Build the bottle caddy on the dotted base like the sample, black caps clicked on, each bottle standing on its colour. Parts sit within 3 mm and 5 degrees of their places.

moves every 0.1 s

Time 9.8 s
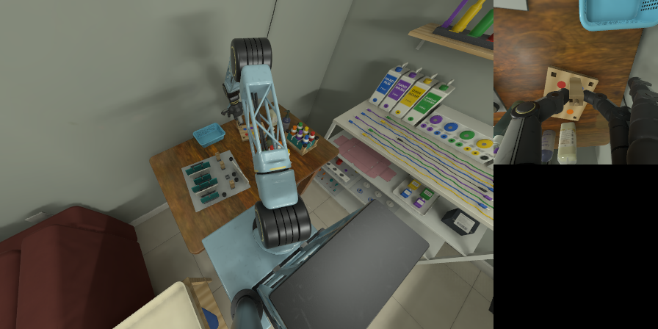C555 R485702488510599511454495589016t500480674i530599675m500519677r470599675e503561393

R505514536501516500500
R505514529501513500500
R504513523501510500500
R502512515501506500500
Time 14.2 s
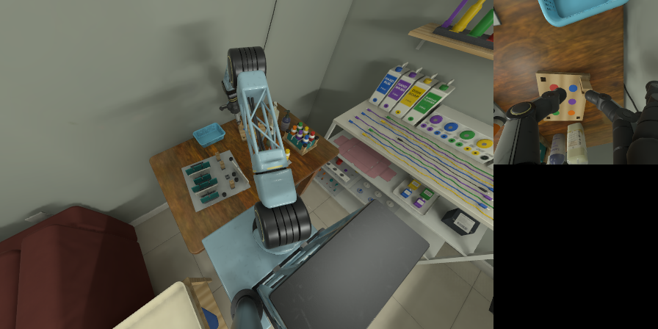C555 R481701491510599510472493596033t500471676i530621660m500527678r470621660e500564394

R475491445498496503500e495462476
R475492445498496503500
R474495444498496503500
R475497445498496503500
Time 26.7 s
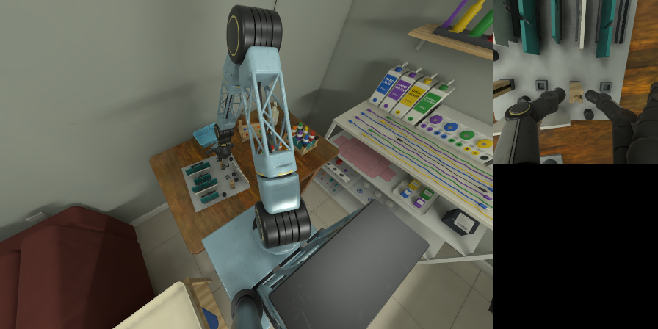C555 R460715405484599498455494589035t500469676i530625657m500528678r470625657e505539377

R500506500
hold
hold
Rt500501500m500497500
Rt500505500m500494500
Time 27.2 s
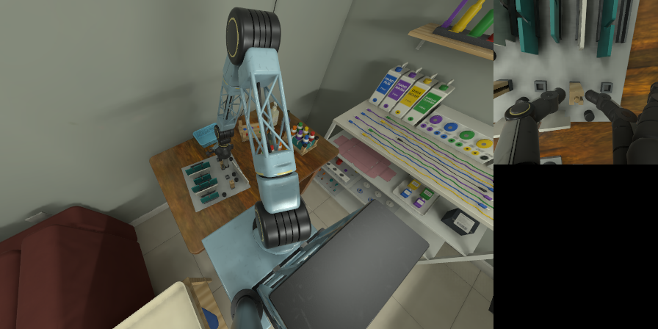C555 R460716405484599499455494589033t500470676i530625657m500526678r470625657e504541379

Rt500508500
Rt500505500m500494499
Rt500505500m500495500
Rt500501500m500498499
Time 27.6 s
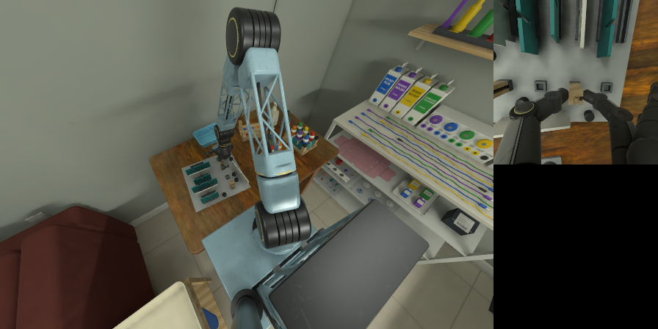C555 R460716405484599499455494589021t500476676i530625657m500521678r470625657e504540379

Rt500513495i500497503m500479491r500497503
Rt500526488i500493506m500460478r500493506
Rt500534483i500493506m500452470r500493506
Rt500534483i500492506m500453470r500492506
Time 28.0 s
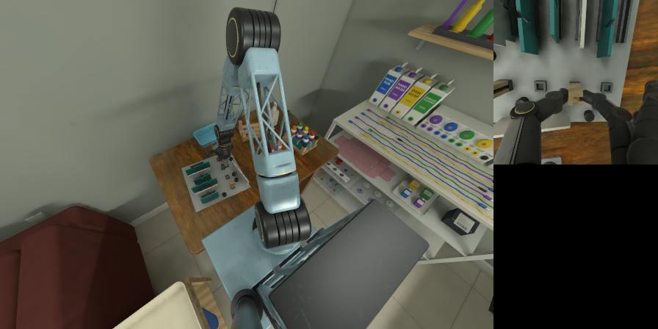C555 R460716405484599499455494589016t500478675i530618663m500518677r470618663e504541379

Rt500534482i500492506m500452469r500492506
Rt500533483i500492506m500453470r500492506
Rt500532484i500492505m500453471r500492505
Rt500531484i500492505m500454471r500492505
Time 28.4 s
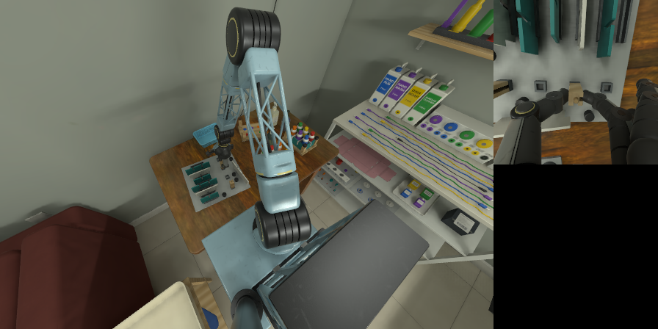C555 R460716405484599499455494589016t500479675i530608670m500518677r470608670e504541379

R500495500i500493504m500454472r500493504
R500488500i500493504r500493504
R502481505500498500500
R506480514500494500500i500495502r500495502
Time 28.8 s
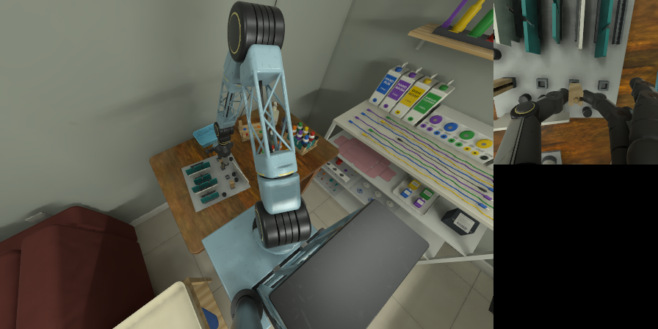C555 R460711407484599498454494588016t500479675i530601674m500518677r470601674e506538376

R513483528500490500500
R520486540500485500500i500497501r500497501
R525489548500482500500i500496501r500496501e542512516
R529491550499481500500e543516518
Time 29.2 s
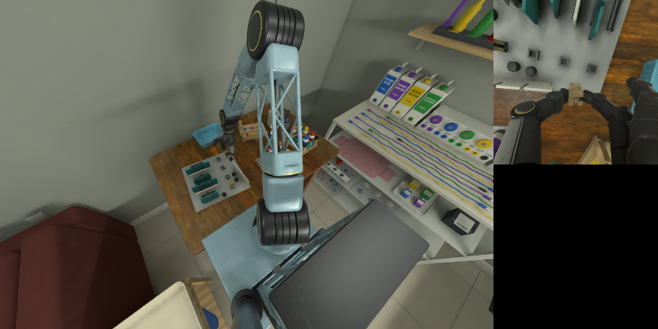C555 R468705423485599495436494577016t500479675i530595676m500518677r470595676e518538379

R532494549499481500500e540519518
R532495547500481500500
R534497545501481500500
R535498544500480500500
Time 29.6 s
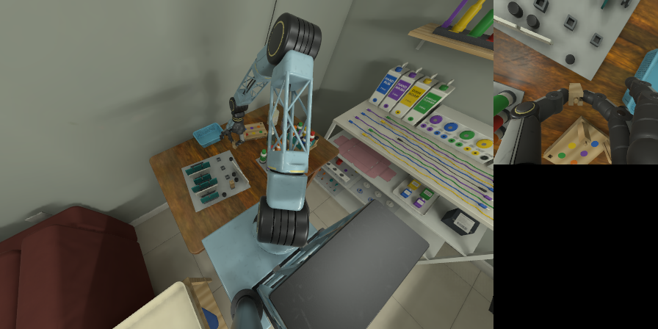C555 R482704441487599491418494557016t500479675i530594676m500518677r470594676e533546386

R536499543500480500500
R537500542500481500500
R538500540501481501500
R540501538501481500500
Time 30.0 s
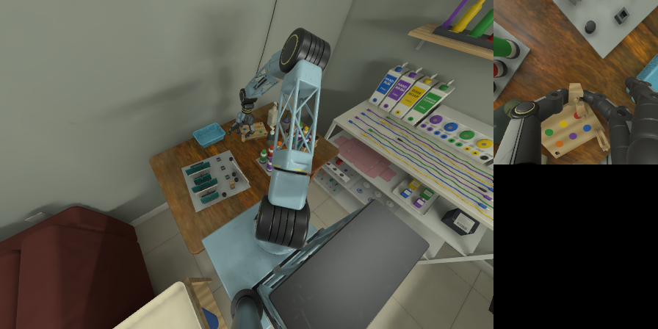C555 R497703458489599488405493532016t500479675i530594676m500518677r470594676e544556391

R543502537500481500500
R542503536500481500500
R544504535500480500500e524529510
R546505533501480500500e522529509
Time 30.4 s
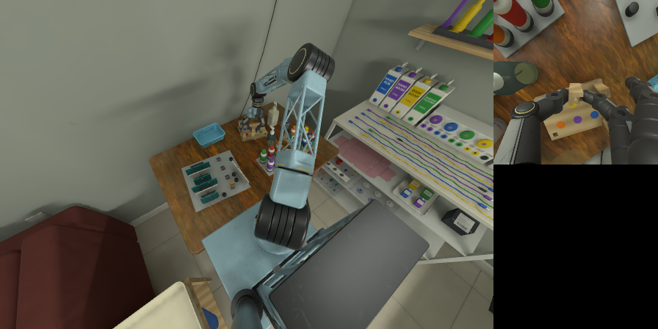C555 R514705472493599485400493505016t500479675i530594676m500518677r470594676e553567396

R545507530501482500500e519528508
R543508526501483499500e515526508
R537509521501486499500
R530510516500489499500
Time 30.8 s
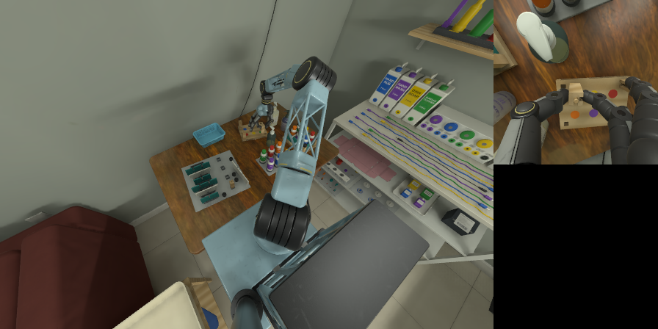C555 R531708482496599484402493483016t500479675i530594676m500518677r470594676e561578398

R521511510500492500500
R513510506501495500500
R507508503
R502503501501499499500
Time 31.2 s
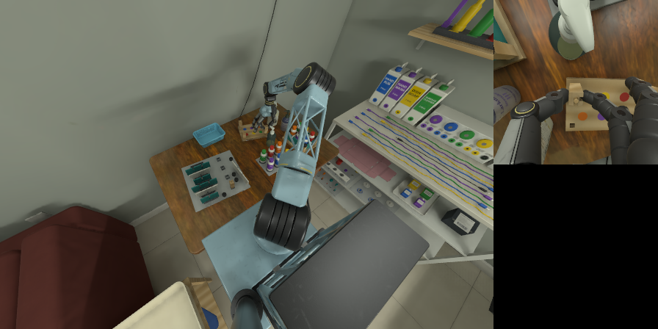C555 R536712485497599484403493476016t500479675i530594676m500518677r470594676e563583400

hold
hold
hold
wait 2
R500501500500500499500
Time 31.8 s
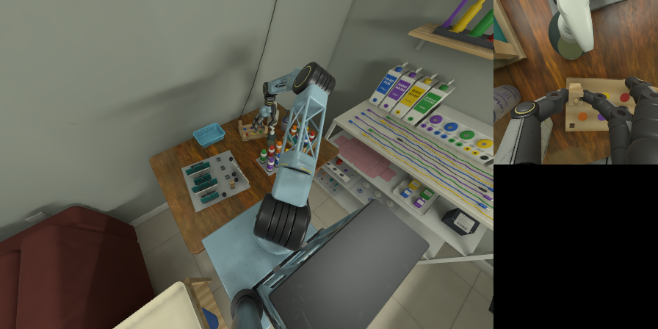C555 R536712485498599484403494476016t500479675i530594676m500518677r470594676e562583400

R500502500501500498500
R500504500
R500504500
R500506500
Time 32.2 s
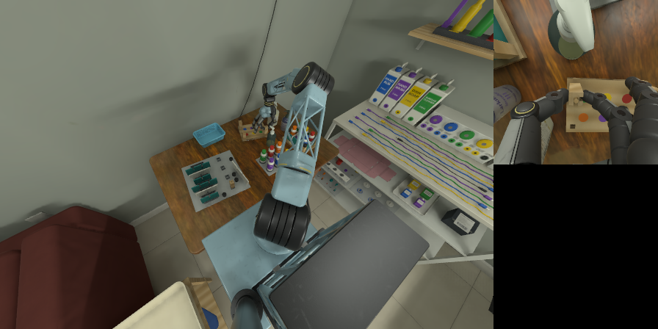C555 R536713485500599485403496476016t500479675i530594676m500518677r470594676e561583400

R500506500
R500506500
R500505500
R500505500
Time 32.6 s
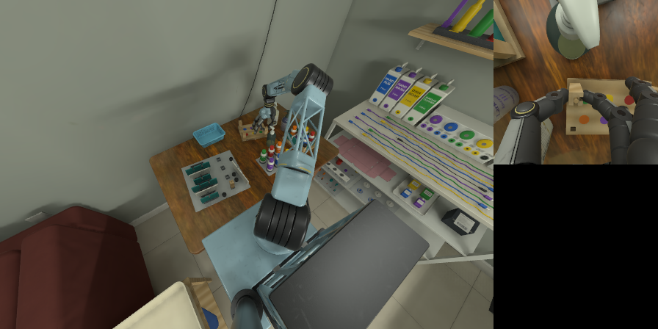C555 R536715485500599485403496476016t500479675i530594676m500518677r470594676e561585401

R500505500
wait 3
Rt500525489m500463481
Rt500509497m500486495
Rt500499500m500499500
Rm500500499
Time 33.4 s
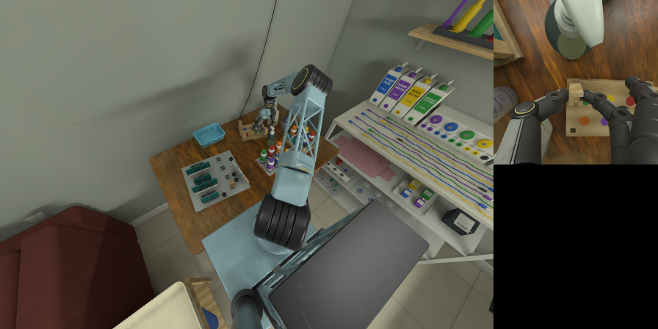C555 R536716485500599485403496476020t500477675i530594676m500520677r470594676e561585401

Rm500500499
Rt500500499
Rt500497500i500504498m500503500r500504498
hold
R500499500t500497500m500503500
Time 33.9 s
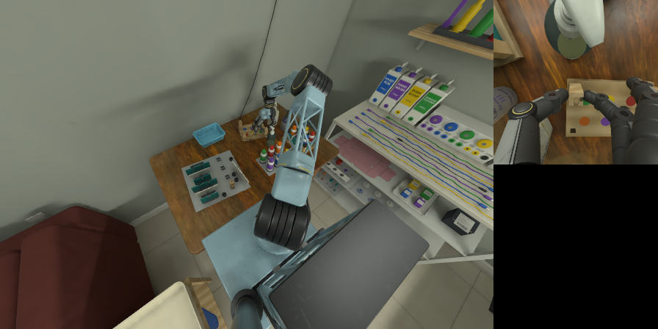C555 R536717485500599485403496476025t500475675i530597675m500523677r470597675e561585401

R500491500i500511495r500511495
R499481500t500499501i500514492m500502501r500514492
R498473499t500499501i500519488r500519488
R495471497500501500500t500497501i500517489m500504501r500517489
